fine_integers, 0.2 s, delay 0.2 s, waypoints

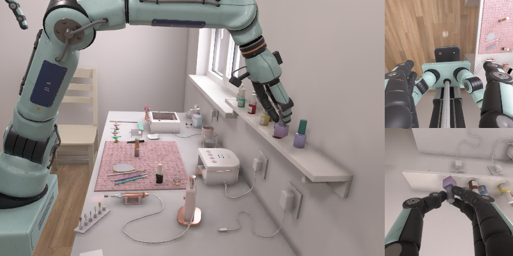R -125 -880 427, 2 -54 -84, 100 2 1, 8, tips 0 -15 176, 15 14 178, -15 18 178. L 366 -44 587, 0 0 -100, 0 -100 0, 152, tips 0 92 177, 15 -91 178, -15 -91 178. Camera -835 -503 629, 93 -19 -32, -18 -98 7
-12543,-88014,42742,18809,19054,-5436,830,0,-1474,17642,1517,1439,17799,-1517,1773,17772,36576,-4426,58687,31405,-15,-1,15230,0,9205,17655,1517,-9061,17801,-1517,-9061,17801

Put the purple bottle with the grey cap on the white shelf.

-21699,-92124,41696,18858,18955,-5569,0,0,-189,17098,1517,483,17435,-1517,680,17375,36570,-4402,58691,31414,-12,0,15230,0,9205,17655,1517,-9061,17801,-1517,-9061,17801
